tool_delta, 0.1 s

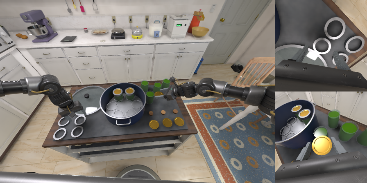R 157 537 474, -65 64 41, 54 0 84, 66. L -401 606 331, 0 100 0, -87 0 -49, 83. Camera 685, 0 73 68, 100 0 0

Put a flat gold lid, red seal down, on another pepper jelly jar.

R500500500500500500496 L500504505500499499500
